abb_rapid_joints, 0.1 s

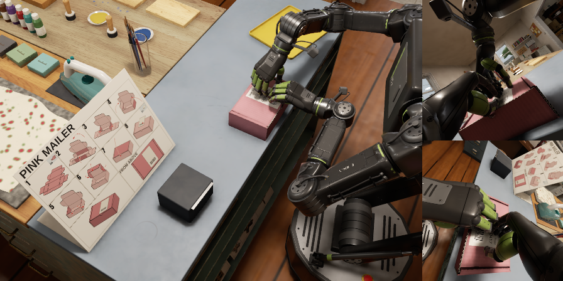R joints 58 32 -53 111 65 -87 9, 437 -69 944, -7 -13 -99, 55 82 -15, 35, tips 15 21 124, 21 70 125, 4 72 125, -13 72 122, -27 75 109. L joints 48 21 -94 126 140 91 -98, 413 -38 943, 75 -17 -64, -63 15 -77, 8, tips 15 -37 123, 21 -60 125, 4 -60 125, -13 -61 122, -27 -63 110. Torso joints 408. Base. Camera 341 942 1955, 18 -59 -79, -96 -28 -1
T_ROB_R: MoveAbsJ [58.5,32.1,-53.2,111.3,64.9,-87.5,8.8], vmax, fine, tool0;
T_ROB_R: g_MoveTo 34.8;
T_ROB_R: Set_thumb [14.9,21.4,124.3];
T_ROB_R: Set_index [21.0,70.3,125.3];
T_ROB_R: Set_middle [4.3,72.0,125.0];
T_ROB_R: Set_ring [-12.6,71.9,122.0];
T_ROB_R: Set_little [-27.1,75.0,109.1];
T_ROB_L: MoveAbsJ [47.7,20.7,-94.1,126.2,139.7,91.1,-98.0], vmax, fine, tool0;
T_ROB_L: g_MoveTo 7.8;
T_ROB_L: Set_thumb [15.2,-37.2,123.0];
T_ROB_L: Set_index [20.8,-60.0,125.1];
T_ROB_L: Set_middle [3.9,-60.1,125.0];
T_ROB_L: Set_ring [-12.8,-60.5,121.5];
T_ROB_L: Set_little [-27.1,-62.9,109.6];
Set_torso [408.3];
Set_base [0.0,0.0,0.0];

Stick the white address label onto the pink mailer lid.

T_ROB_R: MoveAbsJ [57.7,31.8,-54.5,110.1,64.5,-87.8,8.3], vmax, fine, tool0;
T_ROB_R: g_MoveTo 47.7;
T_ROB_R: Set_thumb [14.9,21.3,124.3];
T_ROB_R: Set_index [22.9,88.6,126.3];
T_ROB_R: Set_middle [3.3,80.2,128.2];
T_ROB_R: Set_ring [-12.6,72.6,122.0];
T_ROB_R: Set_little [-27.1,74.9,109.1];
T_ROB_L: MoveAbsJ [47.3,20.8,-94.7,125.3,140.0,90.7,-97.5], vmax, fine, tool0;
T_ROB_L: g_MoveTo 47.1;
T_ROB_L: Set_thumb [17.1,2.2,125.0];
T_ROB_L: Set_index [20.8,-59.6,125.6];
T_ROB_L: Set_middle [3.9,-60.1,125.5];
T_ROB_L: Set_ring [-12.8,-60.4,121.5];
T_ROB_L: Set_little [-27.2,-62.8,109.6];
Set_torso [407.5];
